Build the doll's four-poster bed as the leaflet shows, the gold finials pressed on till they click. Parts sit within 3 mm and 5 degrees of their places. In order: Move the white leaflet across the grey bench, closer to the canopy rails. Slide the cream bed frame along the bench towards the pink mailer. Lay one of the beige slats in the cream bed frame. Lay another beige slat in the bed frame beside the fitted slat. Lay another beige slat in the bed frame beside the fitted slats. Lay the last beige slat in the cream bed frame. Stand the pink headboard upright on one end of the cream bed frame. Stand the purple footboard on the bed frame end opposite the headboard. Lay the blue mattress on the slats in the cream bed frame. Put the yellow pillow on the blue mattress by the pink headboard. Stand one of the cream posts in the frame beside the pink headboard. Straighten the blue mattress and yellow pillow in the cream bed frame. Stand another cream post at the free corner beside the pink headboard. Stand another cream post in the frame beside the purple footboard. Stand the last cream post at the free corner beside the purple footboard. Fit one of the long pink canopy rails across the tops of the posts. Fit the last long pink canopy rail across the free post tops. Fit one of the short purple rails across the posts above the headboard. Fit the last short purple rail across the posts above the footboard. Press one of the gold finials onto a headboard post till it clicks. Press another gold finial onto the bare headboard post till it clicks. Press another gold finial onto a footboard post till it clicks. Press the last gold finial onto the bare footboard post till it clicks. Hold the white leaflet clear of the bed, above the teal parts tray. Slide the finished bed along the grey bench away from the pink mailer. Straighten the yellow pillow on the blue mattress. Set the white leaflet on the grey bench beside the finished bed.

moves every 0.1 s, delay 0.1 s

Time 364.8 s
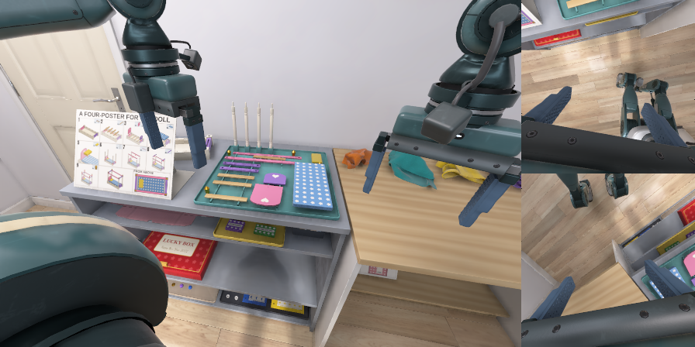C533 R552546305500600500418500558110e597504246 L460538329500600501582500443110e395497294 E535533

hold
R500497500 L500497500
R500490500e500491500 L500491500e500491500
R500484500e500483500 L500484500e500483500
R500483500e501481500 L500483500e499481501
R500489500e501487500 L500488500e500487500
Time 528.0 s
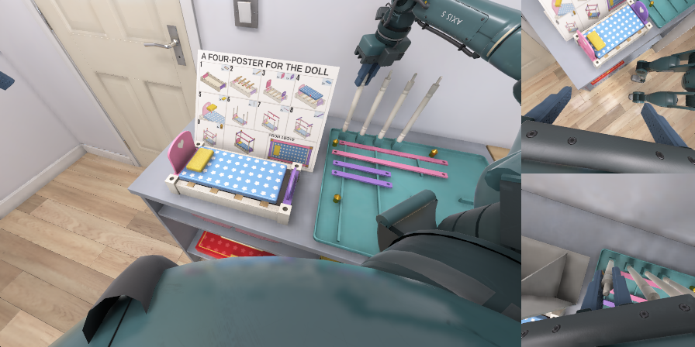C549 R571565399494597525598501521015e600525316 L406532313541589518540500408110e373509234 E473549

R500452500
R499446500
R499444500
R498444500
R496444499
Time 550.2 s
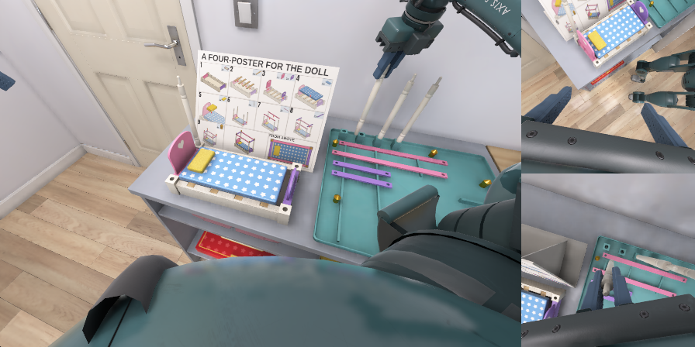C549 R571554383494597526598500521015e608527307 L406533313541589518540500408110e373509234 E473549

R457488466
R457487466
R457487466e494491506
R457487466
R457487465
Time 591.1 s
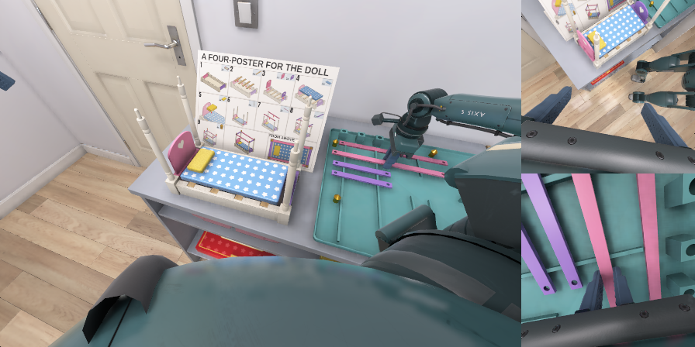C549 R597617363499600500531500595017e615534296 L406533313541589518540500408110e373509234 E473549

R500463500e504503489
R500453500e504504490
R497446500e502503494
R494445499
R489446498499501500500
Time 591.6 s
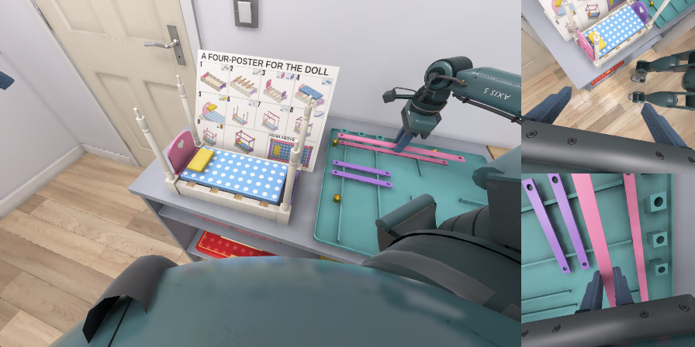C549 R597596363499600501531499595017e617535291 L406532313541589518540500408110e373509234 E473549

R483448497
R475450496
R468455494
R462460493500500501500
R457464492
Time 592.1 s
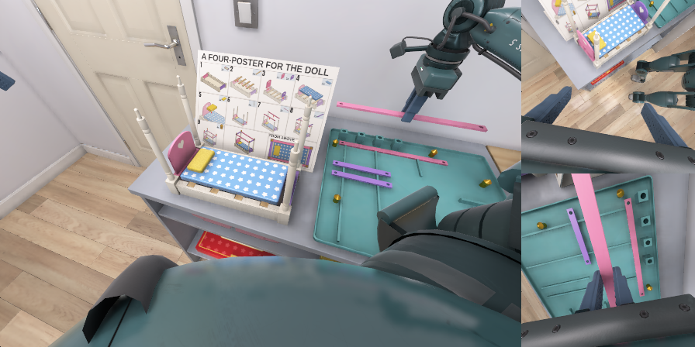C549 R586569361499600500532500595017e616533295 L406533313541589518540500408110e373509234 E473549

R454468492
R452470492
R451473492
R450474492e481480523
R449476494e478477524
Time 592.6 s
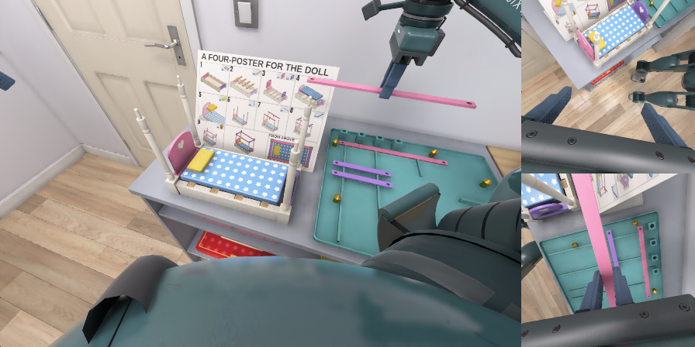C549 R562552357499600501532500595017e609527306 L406533313541589518540500408110e373509234 E473549

R448478496e475480525
R447484498500499501500e470481526
R445487500
R445490502
R444495505
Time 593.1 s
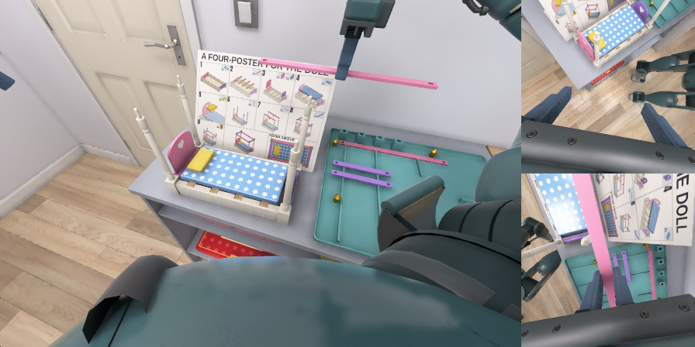C549 R534541355499600501531500595017e594515319 L406532313541589518540500408110e373509234 E473549

R445501508
R444505510
R446507512
R446509512e453492514
R450511512500499500500
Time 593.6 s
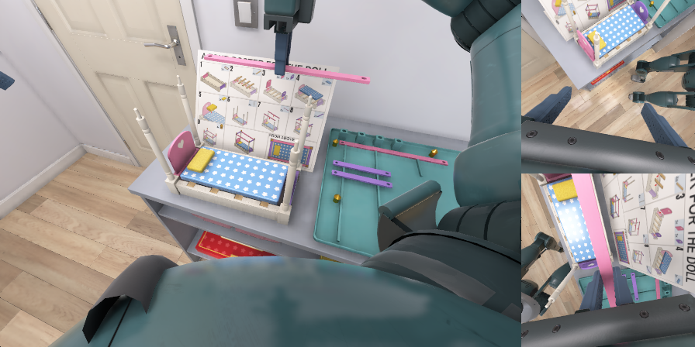C549 R505541359499600500531500595017e571509331 L406532313541589518540500408110e373509234 E473549

R456513511
R472516507
R487517503501500501500
R498511502
R501504501
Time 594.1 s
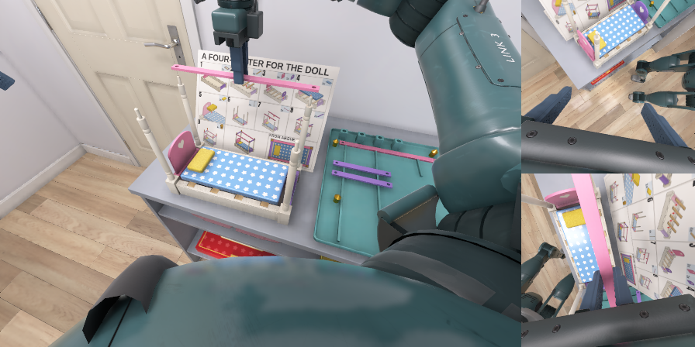C549 R486549363499600500530500595017e554510335 L406532313541589518540500408110e373509234 E473549

hold
hold
R499501499
R498503498
hold
hold
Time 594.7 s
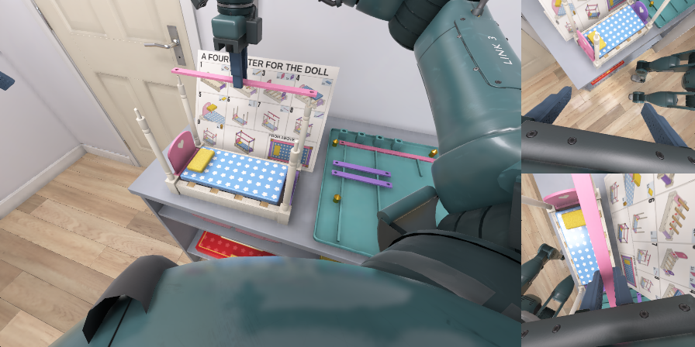C549 R485550363498600500530500595017e554510335 L406532313541589518540500408110e373509234 E473549

hold
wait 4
R500502499501499500500
R500504499
R500506499
R500506500
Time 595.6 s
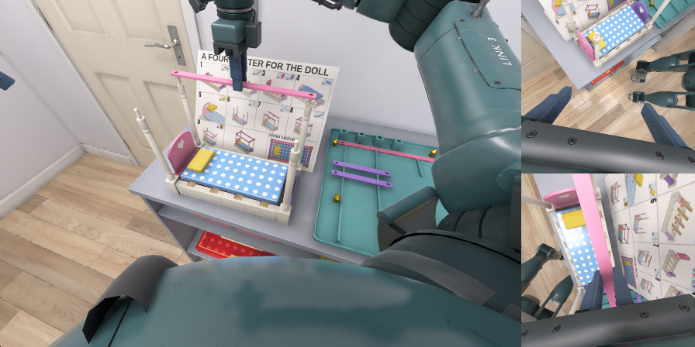C549 R485552363498600501529499596017e555511335 L406532313541589518540500408110e373509234 E473549

hold
hold
hold
R500505500
R501509501
R501511501
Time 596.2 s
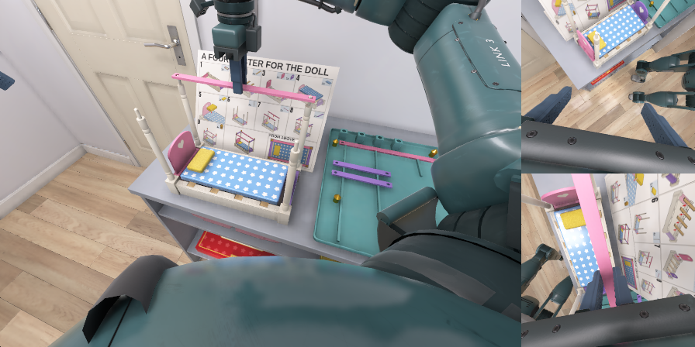C549 R485553363498600501529499596017e555512335 L406532313541589518540500408110e373509234 E473549

R500510500
R500506500
hold
hold
R500502500500500500513
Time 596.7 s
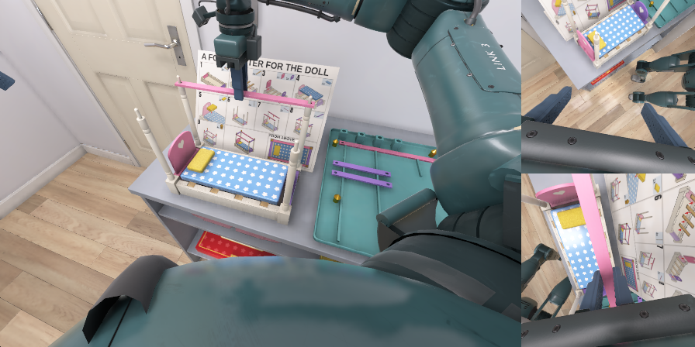C549 R486557363499600501530499596017e555513336 L406532313541589518540500408110e373509234 E473549

hold
hold
hold
hold
hold
R500490501
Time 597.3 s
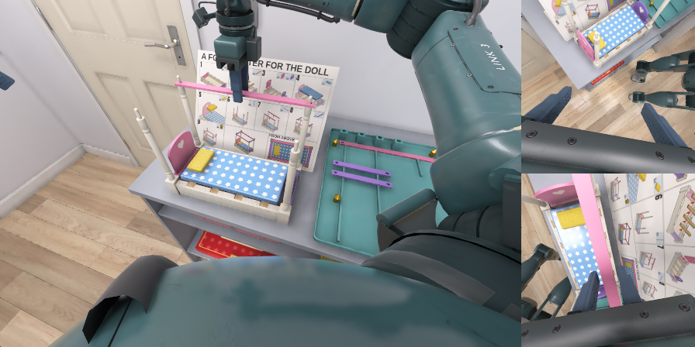C549 R485557363499600501529499596030e555513336 L406532313541589518540500408110e373509234 E473549

R502479501
R510473501
R521476502
R537487506
R549500508
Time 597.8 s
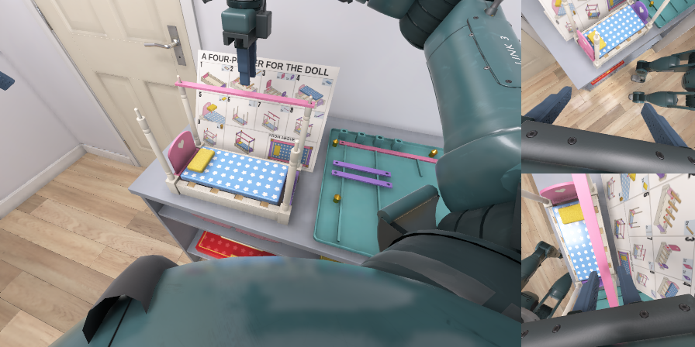C549 R494547364499600501529499596030e561510334 L406532313541589518540500408110e373509234 E473549

R556506508e545507489
R557507508
R557508508
R556511508
R555513508
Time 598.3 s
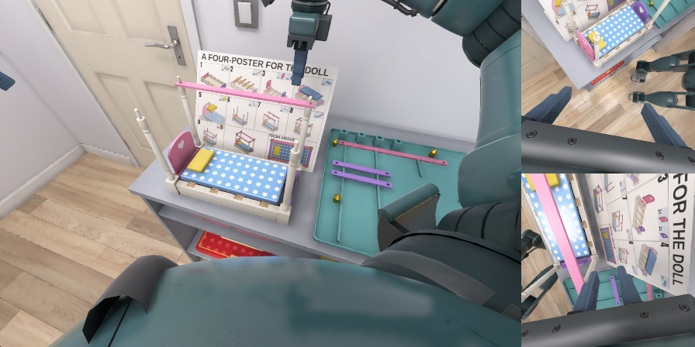C549 R524551368498600501529499596030e584516326 L406533313541589518540500408110e373509234 E473549

R554516507499501499500
R553520507
R552523507
R551527507
R549529507
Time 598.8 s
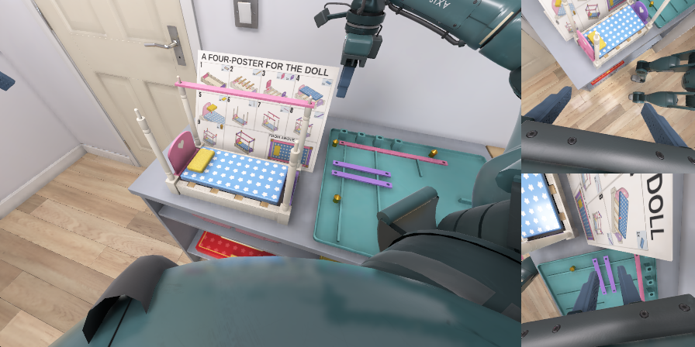C549 R552562372499600500530500595030e600524316 L406533313541589518540500408110e373509234 E473549

R548531507
R546533507
R544535506
R544537506
R543537506
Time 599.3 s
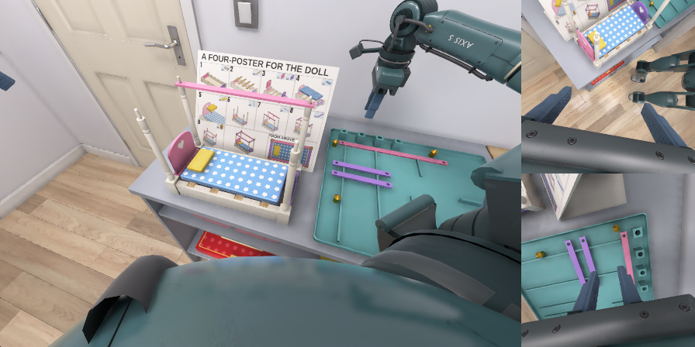C549 R574578376499600500530500595030e607529309 L406533313541589518540500408110e373509234 E473549

R543537506
R543537505
R542536505
R540536505
R534535505
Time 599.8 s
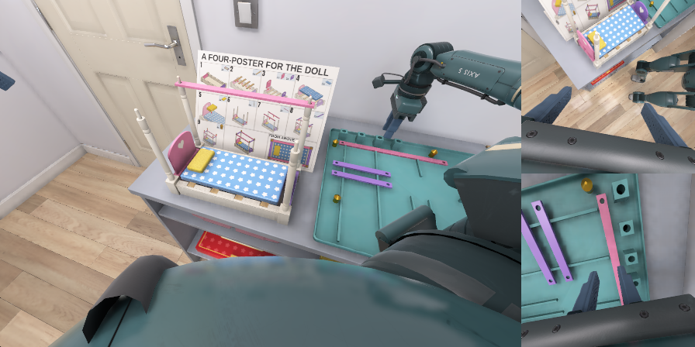C549 R599600379499600500530500595030e609533306 L406533313541589518540500408110e373509234 E473549

R522530503
R509522502
R502511501
R500503500
hold
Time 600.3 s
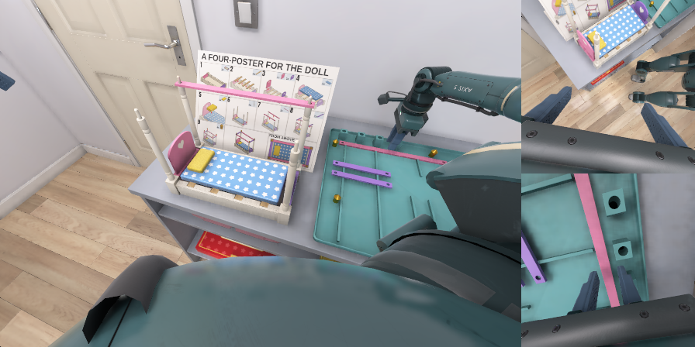C549 R605610380499600501530500595030e608534308 L406533313541589518540500408110e373509234 E473549

hold
R500500500
hold
hold
R500501500
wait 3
R498506499
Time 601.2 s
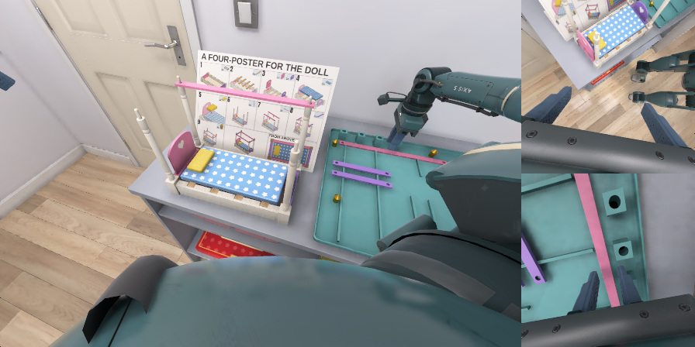C549 R605610380499600501531500595030e608535308 L406533313541589518540500408110e373509234 E473549

R497511499
R498513499
R499511499
R500510499
R500509500
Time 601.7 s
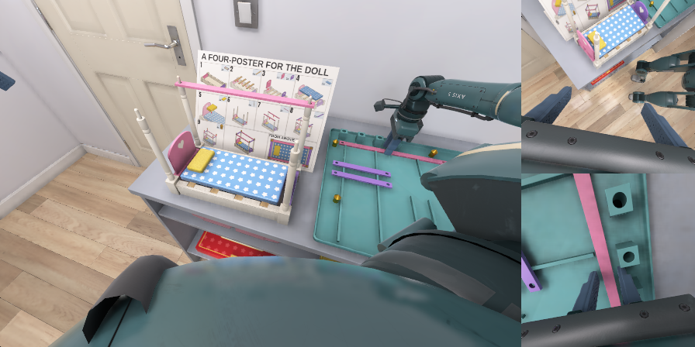C549 R604616379499600501531500595030e607536309 L406533313541589518540500408110e373509234 E473549

R500506500
hold
hold
R500501500499500500470
hold
hold
